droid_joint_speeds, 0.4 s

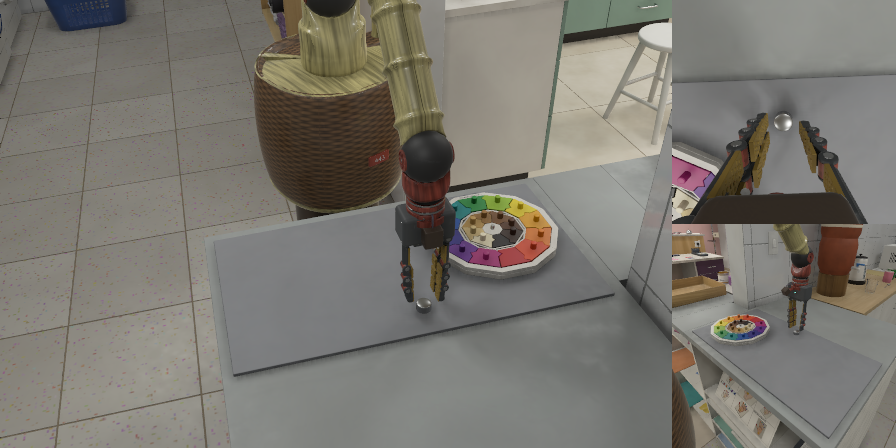R joints 23 39 26 72 0 42 0, 657 -258 58, 0 0 -100, -38 -92 0, 40. Torso joints 316. Base. Camera 1355 -892 922, -67 44 -60, 58 81 -6

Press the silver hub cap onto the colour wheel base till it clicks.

[0.00, 0.05, 0.01, -0.03, 0.00, -0.03, 0.00, 0.70, 0.000, 0.000, 0.000, 0.000]
